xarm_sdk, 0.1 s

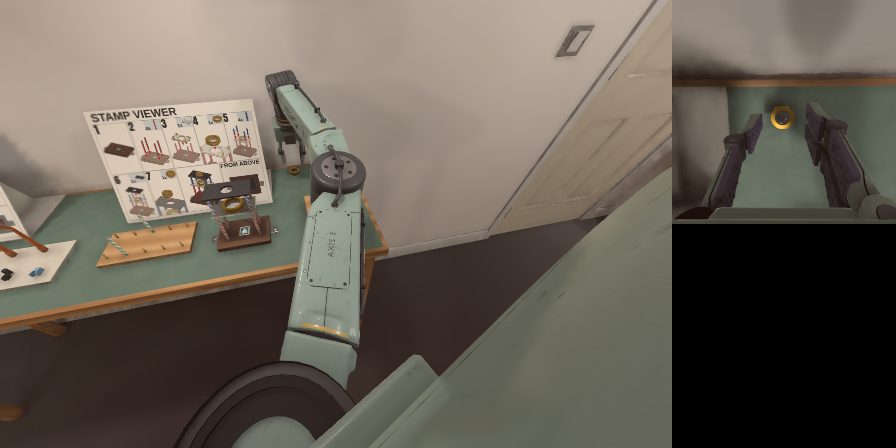R 904 -327 69, 22 -9 -97, -38 -93 0, 50. Base. Camera 221 -45 516, 56 -38 -74, -56 -83 0
arm.set_servo_cartesian([903.5, -326.8, 69.5, 180.0, -14.1, -22.1])
arm.set_gripper_position(352)
base.move(0.0, 0.0, 0.0)

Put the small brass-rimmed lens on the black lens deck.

arm.set_servo_cartesian([903.3, -325.4, 58.5, 180.0, -14.1, -22.1])
base.move(0.1, -0.1, 0.0)
